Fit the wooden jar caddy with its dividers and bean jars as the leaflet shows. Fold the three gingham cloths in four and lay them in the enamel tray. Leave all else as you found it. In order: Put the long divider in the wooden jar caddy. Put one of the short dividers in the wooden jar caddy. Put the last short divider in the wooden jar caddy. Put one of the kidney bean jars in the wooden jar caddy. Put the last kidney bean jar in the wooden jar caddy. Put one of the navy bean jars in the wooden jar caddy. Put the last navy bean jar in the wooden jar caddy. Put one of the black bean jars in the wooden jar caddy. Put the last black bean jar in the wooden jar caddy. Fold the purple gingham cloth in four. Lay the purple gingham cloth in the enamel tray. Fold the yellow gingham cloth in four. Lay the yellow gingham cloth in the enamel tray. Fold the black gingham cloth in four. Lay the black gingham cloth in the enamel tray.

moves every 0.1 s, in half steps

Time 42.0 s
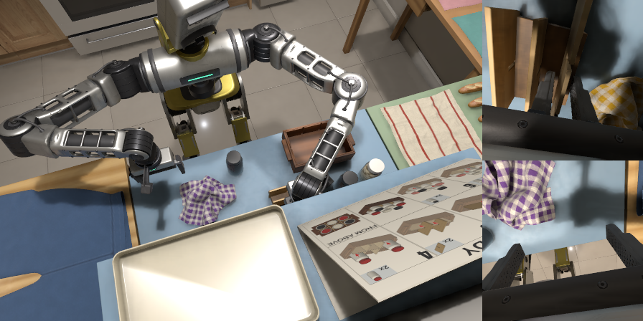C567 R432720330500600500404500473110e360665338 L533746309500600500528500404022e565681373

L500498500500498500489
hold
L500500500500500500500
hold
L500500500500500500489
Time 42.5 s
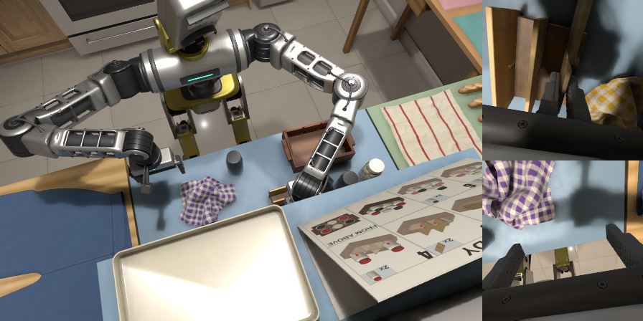C567 R432720330500600500404500473110e360665338 L533746309500600500528500404011e565681373

hold
hold
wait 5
L500496500
L500492500
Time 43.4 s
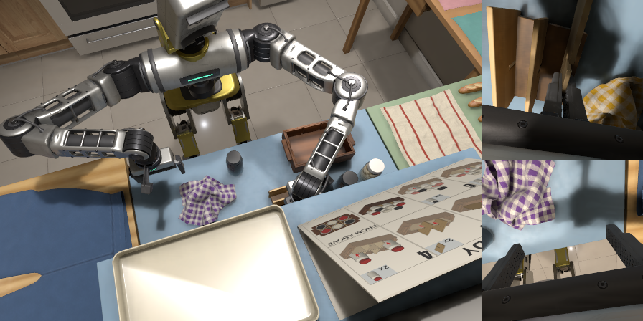C567 R432720330500600500404500473110e360665338 L533745309500600500528500404005e565681373

L500486502
L498484502
L498482500
L500482500
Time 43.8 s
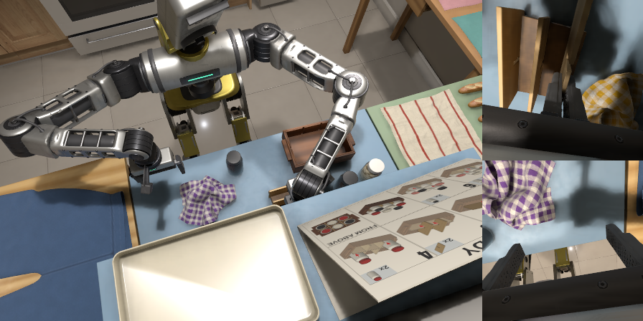C567 R432720330500600500404500473110e360665338 L532742309500600500528500404005e566680373

L500484500
L500490500
L500496500
L500498500
hold
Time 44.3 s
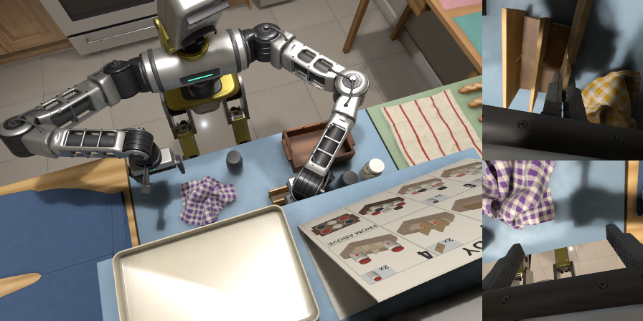C567 R432720330500600500404500473110e360665338 L532740310500600500528500404005e566679373

hold
hold
L500492500496500501500
L500482500490500498500
L500468502482500496500
